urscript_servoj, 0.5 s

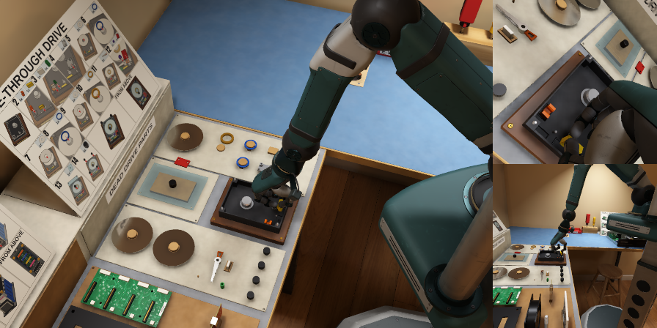R joints -46 48 121 -5 -8, 341 305 45, -18 -31 -94, 57 75 -35, 0, tips 17 35 107, 19 54 108, 6 44 66. Torso joints 740. Base. Camera -340 606 1145, 59 -19 -79, -31 -95 0
servoj([-0.8014, 0.8315, 2.1119, -0.0922, -0.1427])
rq_move(255)
set_thumb([0.017, 0.035, 0.107])
set_index([0.019, 0.054, 0.108])
set_middle([0.006, 0.044, 0.066])
set_torso([0.740])
set_base([0.000, 0.000, 0.0000])

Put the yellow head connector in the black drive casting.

servoj([-0.7998, 0.8607, 2.1156, -0.1362, -0.1386])
rq_move(254)
set_thumb([0.018, 0.038, 0.105])
set_index([0.019, 0.051, 0.107])
set_base([0.000, 0.000, 0.0001])
